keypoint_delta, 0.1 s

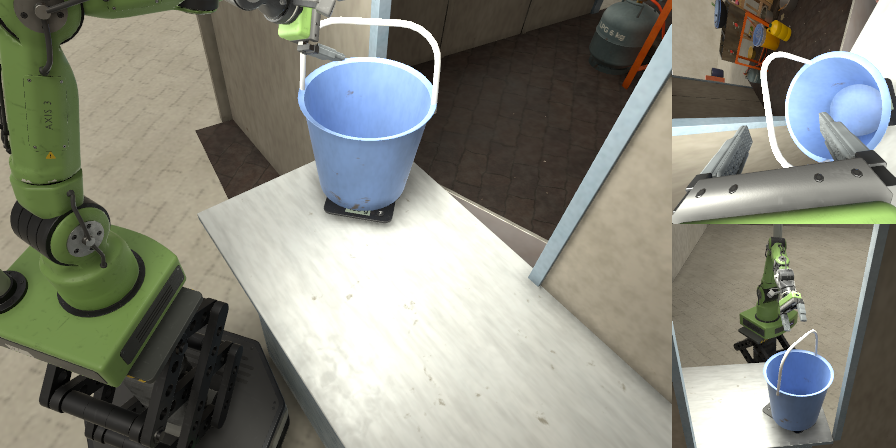R 3 427 810, 63 57 52, -10 73 -68, 94. Camera 1608, 0 77 64, 100 0 0

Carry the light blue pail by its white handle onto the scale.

done
